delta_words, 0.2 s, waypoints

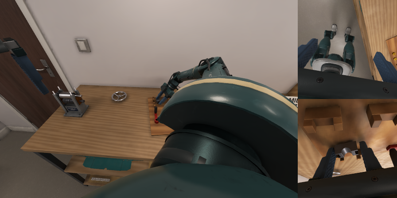R 73 544 604, -57 81 -16, 28 1 -96, 47. L -242 127 130, 0 100 0, 58 0 81, 110. Base. Head -54 41. Camera 572, 0 66 75, 100 0 0

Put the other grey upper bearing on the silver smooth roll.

R right 0 close 19 L right 0 B500500500
